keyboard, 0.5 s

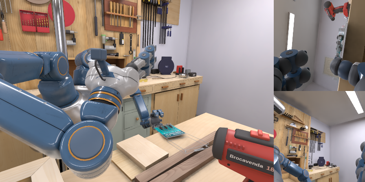R -37 16 379, 14 -60 79, 99 1 -16, 115, tips 0 -72 116, 15 70 117, -15 71 117. L 138 384 833, 27 -48 -84, 14 88 -46, 28, tips 0 26 108, 15 -25 109, -15 -24 109. Camera 403, 0 25 97, 100 -2 0

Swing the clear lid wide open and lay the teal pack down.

L> d8 r5 s26
